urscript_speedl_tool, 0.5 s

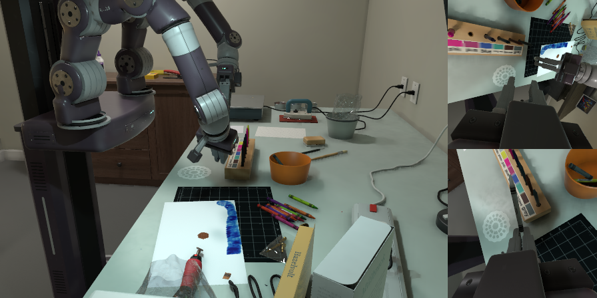R -10 356 921, 9 77 63, 91 20 -37, 7. L -1 255 1062, -8 82 -57, -11 -58 -81, 30. Base. Camera 442, 0 34 94, 100 1 0

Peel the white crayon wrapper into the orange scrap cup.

speedl(in_tool([0.012, -0.051, 0.021, 0.03, 0.19, -0.57]), a=5) # right
rq_move(239) # right
speedl(in_tool([-0.028, 0.026, 0.051, -0.29, 0.00, -0.01]), a=5) # left
rq_move(166) # left
set_base([0.000, 0.000, 0.000])
